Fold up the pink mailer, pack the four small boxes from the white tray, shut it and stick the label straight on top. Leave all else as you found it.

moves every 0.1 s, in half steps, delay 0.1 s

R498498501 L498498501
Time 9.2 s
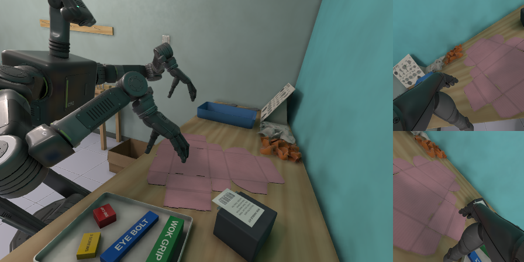C522 R484574383500600500600500494096t515488623i521606624m504606625r487607622l472604602e415560329 L486551485500600500400500506096t515512623i521394624m504394625r487393622l472396602e435533555

R498492501e499490498 L497492499
R496478500e494468494 L496478500e502500492
R496458500501500497500e488442493 L494460499499500498500e500494486
R496444500e485428495 L494446502e498486482
R497436499e487420499 L496436500501500497500e497472481
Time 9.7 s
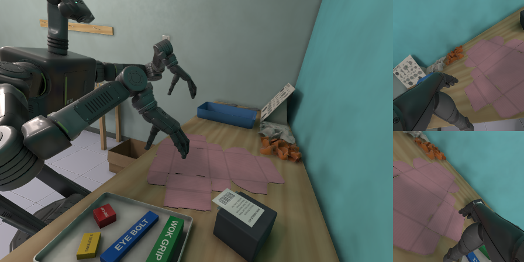C522 R484569384501600500600499494096t515488623i521606624m504606625r487607622l472604602e414555328 L486546485500600500400500506096t515512623i521394624m504394625r487393622l472396602e435532554

R497440499e488428500 L497440502e496468483
R500450500e489436502 L500450500e496468486
R500454500e490442504 L501456502e492468488
R500452500e490440504 L500454500e494466487
R498454501e490442504 L498454501e492466488
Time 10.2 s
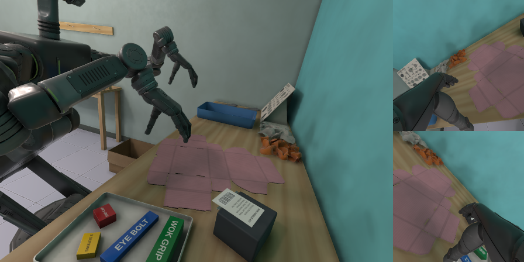C522 R484556384501600501600499494096t515488623i521606624m504606625r487607622l472604602e411538328 L485533485501600500400501506096t515512623i521394624m504394625r487393622l472396602e434525551

R498452501e490440504 L497450499e494464487
R498454501e490440504 L499454498e494466487
R500454500500500500500e492438503 L500454500500500500500e496468486
R499462498e491444501 L501464502499500503500e496476486
R498474501e493456500 L501474502e496488486
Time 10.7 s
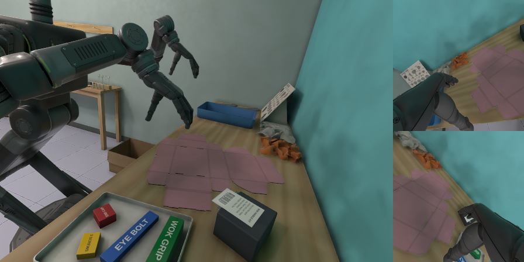C522 R484545384501600500600499494096t515488623i521606624m504606625r487607622l472604602e409524329 L486522485501600500400501506096t515512623i521394624m504394625r487393622l472396602e432517548

R498490501e496476500 L500490500e500502488
Le500508496
hold
R497494499500500500500
R497494499
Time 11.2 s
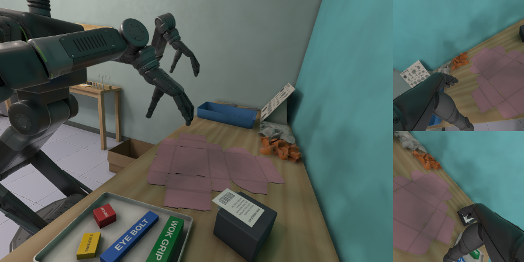C522 R484544384501600501600499494096t515488623i521606624m504606625r487607622l472604602e407518329 L486521485500600500400500506096t515512623i521394624m504394625r487393622l472396602e432516546

hold
B505499497
B516495490
B530490480
B542486472
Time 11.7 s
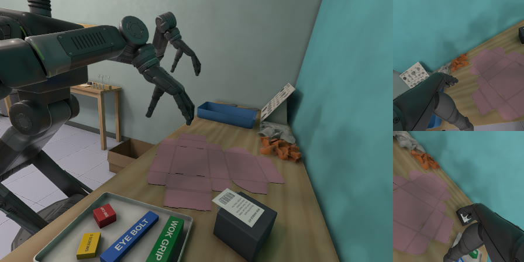C522 R485543381501600500600499492096t515488623i521606624m504606625r487607622l472604602e409518327 L489520482500600499400500508096t515512623i521394624m504394625r487393622l472396602e436516544

B549484468
B551483468
B548484470
B539487475
B527492482
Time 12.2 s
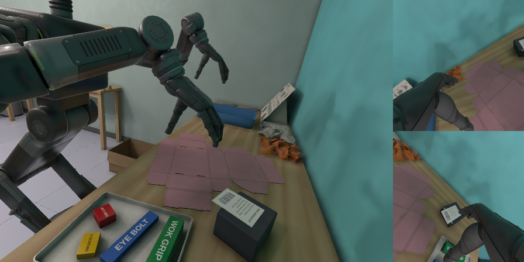C522 R503544355500600501598500481096t515488623i521606624m504606625r487607622l472604602e419518312 L518521456499600500402499519096t515512623i521394624m504394625r487393622l472396602e468516525

B512496491
hold
hold
hold
hold
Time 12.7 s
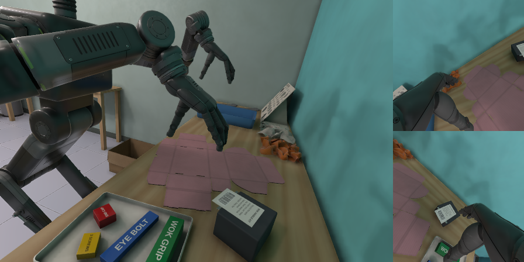C522 R503543351501600500598499479096t515488623i521606624m504606625r487607622l472604602e420518307 L521520451500600500402500521096t515512623i521394624m504394625r487393622l472396602e478516519

hold
hold
hold
hold
L495496503
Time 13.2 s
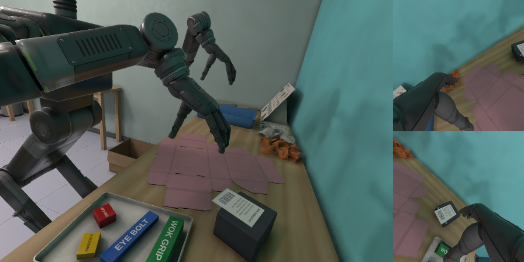C522 R505544350500600500598500479096t515488623i521606624m504606625r487607622l472604602e421518308 L522521450500600500402500521096t515512623i521394624m504394625r487393622l472396602e478516518

hold
hold
R499500503
R499502510506500501500
R498506520511498502500
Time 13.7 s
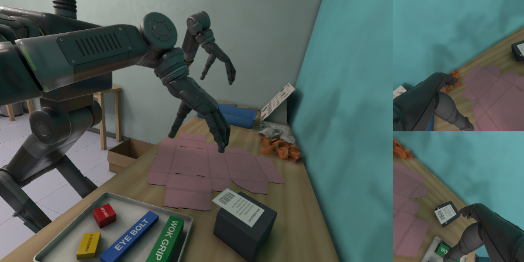C522 R505544350500600501598500479096t515488623i521606624m504606625r487607622l472604602e421518308 L522521451500600500402500521096t515512623i521394624m504394625r487393622l472396602e478516519

R501510531519498504500
R501516542527498504500e506508506
R501518554534498505500e502510503
R501520565542500506500e503514505
R501518575549502509500e508518509
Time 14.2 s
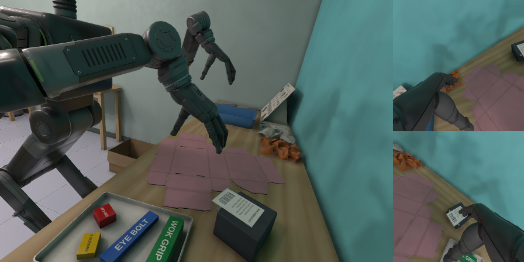C522 R505547360497598520598507481096t515488623i521606624m504606625r487607622l472604602e422520308 L522521451500600500402500521096t515512623i521394624m504394625r487393622l472396602e478516519

R501514583558504513500e509522511
R500506590565506516500e508524512
R503498590571510519500e505528511
R505488594577512520500e507530515
R510480586582518524500e507532515
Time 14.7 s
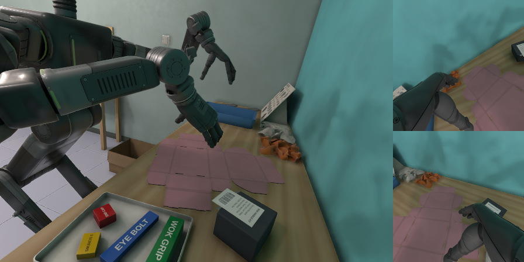C522 R505549382488574566595528485096t515488623i521606624m504606625r487607622l472604602e423525311 L522521451500600500402500521096t515512623i521394624m504394625r487393622l472396602e478516519

R518468581588524529500e506534517
R529460567594530535500e507538519
R539454551600534541500e504540521
R552454529601540547500e502544522
R564460504603544553500e501544523
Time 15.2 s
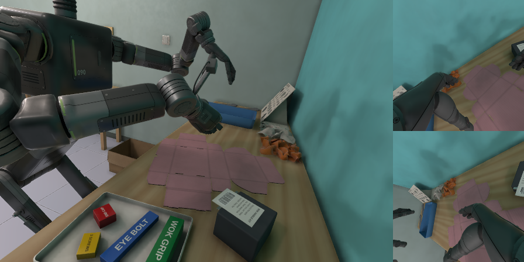C522 R512538400496506600580560500096t515488623i521606624m504606625r487607622l472604602e425533315 L522521451500600500402500521096t515512623i521394624m504394625r487393622l472396602e478516519

R575474480606548558500e499546524
R581494456605550564500e497546525
R582516438606552570500e496548527
R578544424611552577500e491550527
R565570420614550582500e488550529
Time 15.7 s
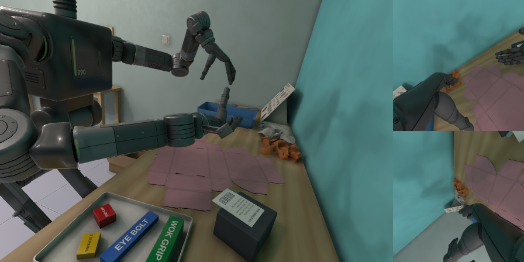C522 R533534391549440564549579537096t515488623i521606624m504606625r487607622l472604602e425544321 L522521451500600500402500521096t515512623i521394624m504394625r487393622l472396602e478516519

R548594422618546584500e483550530
R530612431621542586500
R512624448623538585500
R499624461624534582500
R488620477620532580500
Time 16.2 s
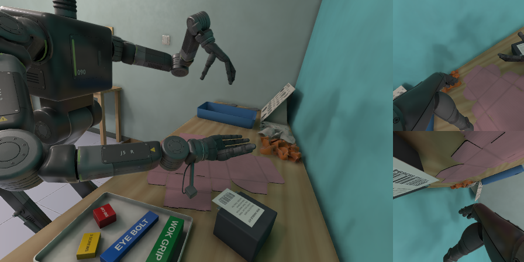C522 R544560371595472485525539588096t515488623i521606624m504606625r487607622l472604602e421555328 L522521451500600500402500521096t515512623i521394624m504394625r487393622l472396602e478516519

R485610488612532575500
R487596501602532570500
R491584508590532566500e513512525
R496566509574528564500e526500522
R498564511561522563500t512499501e533490519
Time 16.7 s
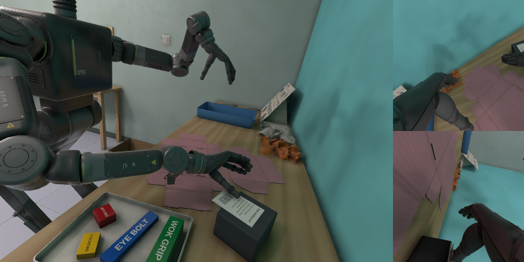C522 R542586369581549469545479587096t496489620i521606624m504606625r487607622l472604602e420560333 L522521451500600500402500521096t515512623i521394624m504394625r487393622l472396602e478516519

R499558513551518562500t523498505
R501554513545516559500t534498508
R501546513540512555500t546498512
R499538513537508550500t556499515
R493528514535504544500t560503517e535468511
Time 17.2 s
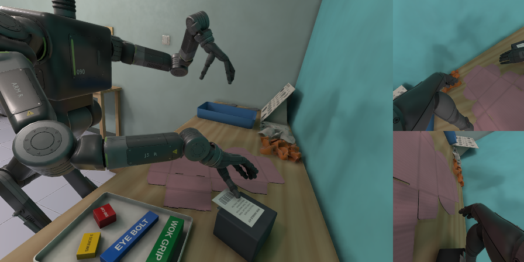C522 R542590372546586481566481573096t470488607i521606624m504606625r487607622l472604602e432553336 L521521451500600500402500521096t515512623i521394624m504394625r487393622l472396602e478516519

R490520518535502540500t563506518e531470508
R489510519531502534500t564510518e525474510
R487502525531502530500t564513518e521482510
R486498526529500524500t562516517e515486509
R483496530526500519500t564519515e510490508
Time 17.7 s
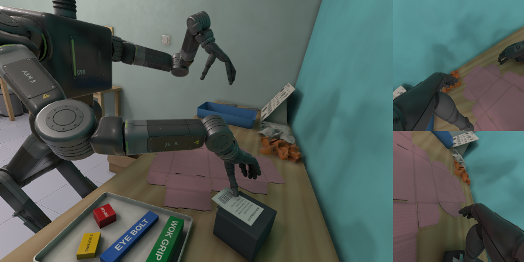C522 R541587374519598494570491571096t478484611i521606624m504606625r487607622l472604602e442542338 L522521450500600500402500521096t515512623i521394624m504394625r487393622l472396602e478516518

R485498529521502515500t558523512e504496507
R490498521518502510500t541527506e503500505
R499482506512502504500t492497500e504494500
R499484498t482485499
R498492497t481484498
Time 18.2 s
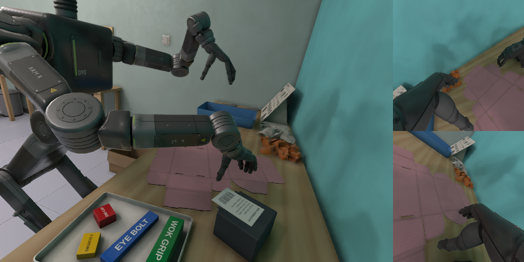C522 R539585380507600506571490570090t532500626i521606624m504606625r487607622l472604602e445538340 L522521451500600500402500521096t515512623i521394624m504394625r487393622l472396602e478516519

R498494497502500499500t487491498
R498496501
R498498501
hold
hold
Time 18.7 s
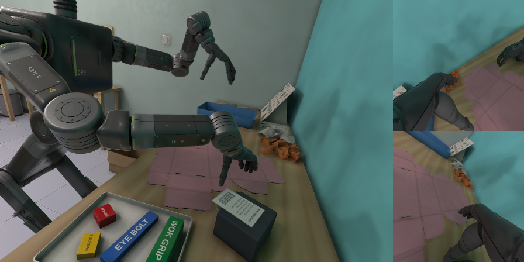C522 R539584379507599507571490570096t515488623i521606624m504606625r487607622l472604602e445538340 L522521451500600500402500521096t515512623i521394624m504394625r487393622l472396602e478516519

hold
R496496498
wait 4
Li499500500m500507500r500502500
Li497500500m500533494r500520501l501508504
Li495500500m501555473r501551487l503537506
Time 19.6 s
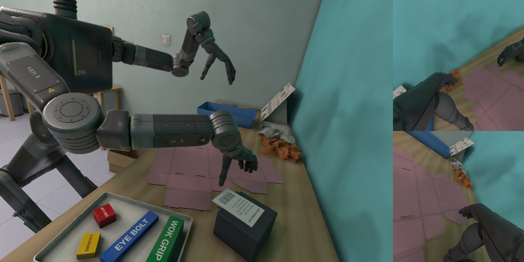C522 R539584379507599507571490570096t515488623i521606624m504606625r487607622l472604602e444538339 L522521451500600500402500521096t515512623i521394624m504395625r487394622l472396602e478516519

Li495500500m502550457r502562457l507561486
Lm502527461r502541448l506553460
Lr502515463l505526456
Lm500502492l501504474
Lm500501495r500500498
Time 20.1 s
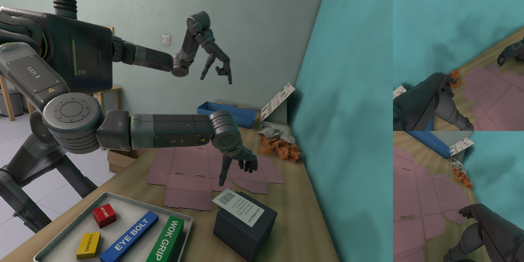C522 R539584379507599507571490570096t515488623i521606624m504606625r487607622l472604602e444538339 L522521451500600500402500521072t515512623i515395624m506456580r490460572l479462571e478516519

Lr500500498l500500498
Lr500500498l500500498
Lm500500499r500500498
Ri499500500m500491500r500498500 Lr500500498l500500498
Ri497500500m500470494r500475500l501490505 Ll500500498
Ri495500500m501447474r501445484l504460505 Lr500499499
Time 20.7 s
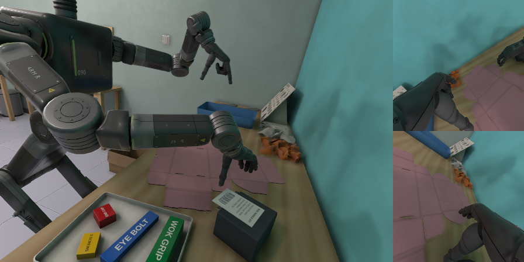C522 R539584379507599507571490570096t515488623i521606624m504604625r487606622l472604602e444538339 L522521451500600500402500521072t515512623i515395624m506457575r490461567l479461562e478516519

Ri495500500m502450454r502441459l507438483
Rm502471457r502463446l506449456
Rr501488463l503476457
Rr501499485l500498474
Rr501500496l500500494
